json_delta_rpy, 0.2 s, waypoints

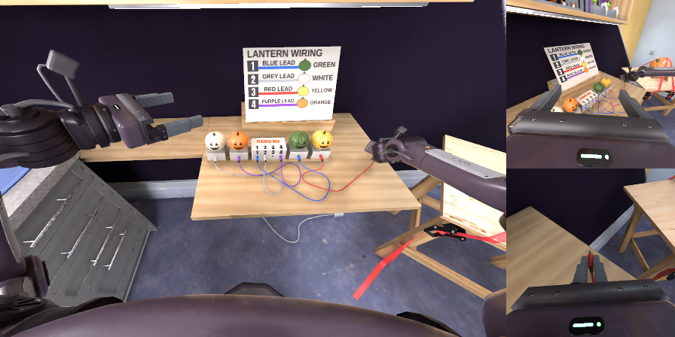R 698 -541 44, 62 -53 -58, -65 -76 1, 11. L 452 168 378, 71 -67 -19, -69 -72 -3, 110. Base. Camera 132 3 568, 65 3 -76, 4 -100 0

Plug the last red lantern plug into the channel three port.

{"right": {"position": {"x": 0.1, "y": 1.0, "z": 6.7}, "grip": 0.00}, "left": {"position": {"x": 0.1, "y": 0.0, "z": -0.1}}}
